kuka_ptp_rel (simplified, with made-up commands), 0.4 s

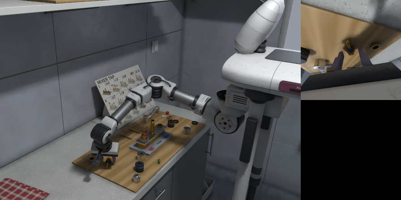R joints -1 104 -107 94 -91 99 -27, 676 288 41, 25 -44 -87, 87 49 0, 46. Torso joints 597. Base. Camera -73 1123 801, 50 -78 -39, -84 -55 3

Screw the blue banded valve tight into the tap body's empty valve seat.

PTP_REL {A1 0.64, A2 -0.92, A3 -1.04, A4 0.31, A5 -1.16, A6 -1.10, A7 0.02}
